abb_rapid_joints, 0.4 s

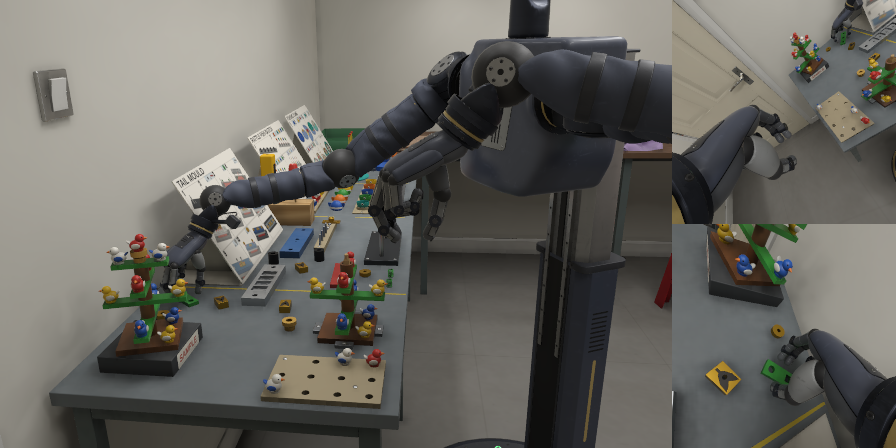R joints 47 22 -24 41 53 -52 -36, 701 -310 826, 0 0 -100, 91 42 0, 35, tips 15 22 124, 23 72 125, 6 72 126, -10 40 66, -22 40 60. L joints 86 89 -74 131 88 -63 17, 418 301 1132, 0 0 -100, -89 46 0, 28, tips 15 -25 124, 23 -68 126, 6 -69 126, -10 -40 66, -21 -39 59. Torso joints 770. Base. Camera 717 947 1374, -28 -91 -31, -95 30 -3
T_ROB_R: MoveAbsJ [46.6,22.4,-23.6,41.1,53.1,-51.7,-35.7], vmax, fine, tool0;
T_ROB_R: g_MoveTo 35.4;
T_ROB_R: Set_thumb [14.9,21.6,124.3];
T_ROB_R: Set_index [23.3,72.1,124.9];
T_ROB_R: Set_middle [6.4,71.9,125.5];
T_ROB_R: Set_ring [-9.7,40.2,66.5];
T_ROB_R: Set_little [-21.6,39.6,59.6];
T_ROB_L: MoveAbsJ [86.3,89.2,-74.1,131.0,88.4,-63.5,16.5], vmax, fine, tool0;
T_ROB_L: g_MoveTo 28.1;
T_ROB_L: Set_thumb [14.6,-25.4,124.2];
T_ROB_L: Set_index [23.4,-68.4,125.9];
T_ROB_L: Set_middle [6.4,-68.7,125.8];
T_ROB_L: Set_ring [-9.5,-40.0,66.0];
T_ROB_L: Set_little [-20.9,-39.5,59.1];
Set_torso [770.3];
Set_base [0.0,0.0,0.0];

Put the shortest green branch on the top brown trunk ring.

T_ROB_R: MoveAbsJ [47.2,21.1,-23.3,36.9,53.8,-49.4,-38.6], vmax, fine, tool0;
T_ROB_R: g_MoveTo 35.3;
T_ROB_R: Set_thumb [14.8,21.4,124.3];
T_ROB_R: Set_middle [6.4,72.0,125.6];
T_ROB_R: Set_ring [-9.8,39.5,66.0];
T_ROB_R: Set_little [-21.4,39.6,59.6];
T_ROB_L: MoveAbsJ [86.2,89.0,-74.1,130.8,88.3,-63.5,16.5], vmax, fine, tool0;
T_ROB_L: Set_thumb [14.8,-24.8,124.2];
T_ROB_L: Set_middle [6.4,-68.7,125.7];
T_ROB_L: Set_ring [-9.6,-39.9,66.0];
T_ROB_L: Set_little [-20.7,-39.5,59.2];
Set_base [-0.1,0.0,0.0];
